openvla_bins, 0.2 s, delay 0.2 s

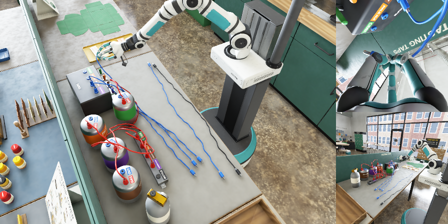R -408 -335 1563, -93 34 10, -28 -52 -81, 8, tips 0 -11 146, 4 -2 143, 9 8 146, -8 10 146, -13 -2 145. Base. Camera 1285, 0 -63 -78

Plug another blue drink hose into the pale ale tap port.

109 142 126 89 115 121 0 128 128 128 128 128 129 128 128 129 128 129 129 128 128 128 128 128 128
